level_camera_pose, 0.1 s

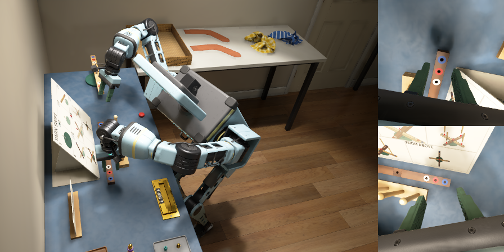R -295 956 1266, -25 94 -23, -67 0 75, 56. L -204 1053 906, 0 100 0, -95 0 -30, 40. Base. Camera 1147, 8 65 75, 99 -12 0
R426739567475594477433500575056 L449763477500600500405500470040 B500500500

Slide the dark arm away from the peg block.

L449766476
